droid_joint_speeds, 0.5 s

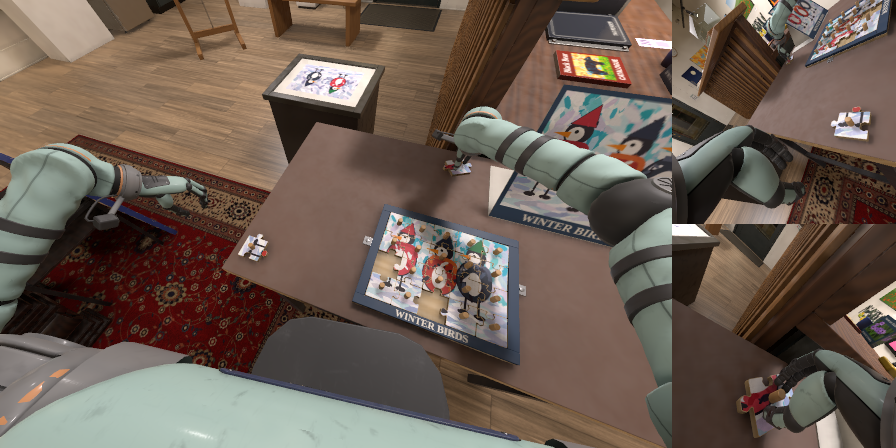R joints 78 39 -76 57 68 -78 104, 689 -263 23, 0 0 -100, 82 -57 0, 26, tips 13 20 104, 20 59 105, 6 59 105. L joints -10 63 26 120 112 -86 -1, 368 387 112, 0 0 -100, -77 64 0, 27, tips 13 -20 104, 20 -59 105, 5 -59 106. Torso joints 221. Camera 143 -6 529, 48 12 -87, 18 -98 -4

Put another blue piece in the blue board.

[0.00, 0.00, 0.00, -0.01, 0.00, 0.00, 0.00, 0.84, 0.000, 0.012, 0.000, 0.000, -0.016, 0.000, 0.000, -0.018, 0.001, 0.00, 0.00, 0.00, 0.00, 0.00, 0.00, 0.00, 0.66, 0.000, 0.000, 0.000, 0.000, 0.000, 0.000, 0.000, 0.000, 0.000, 0.000]
